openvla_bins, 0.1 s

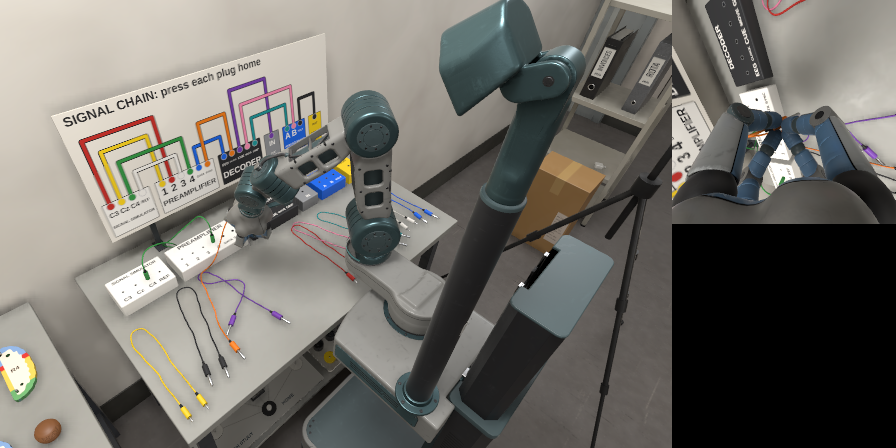R -237 21 1124, -25 38 89, -33 83 -44, 6, tips 0 -17 155, 8 0 151, 0 9 152, -16 0 155. Base. Camera 965, 6 -72 -70

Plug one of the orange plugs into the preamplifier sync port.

117 118 142 144 123 139 0 128 128 128 128 128 128 128 128 128 128 128 128 128 128 128
